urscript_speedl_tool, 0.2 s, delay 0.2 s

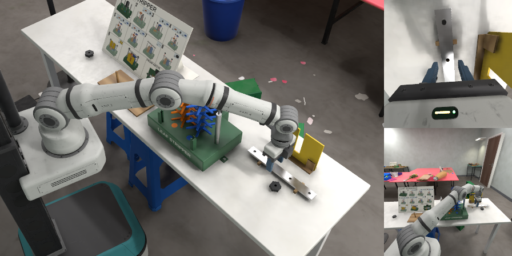R 296 1215 907, -1 100 0, 73 0 68, 48. Base. Camera 1252, 1 75 66, 100 -1 0

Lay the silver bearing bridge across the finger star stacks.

speedl(in_tool([-0.002, 0.001, 0.011, 0.00, 0.00, 0.00]), a=5)
rq_move(144)
set_base([0.000, 0.000, 0.00])
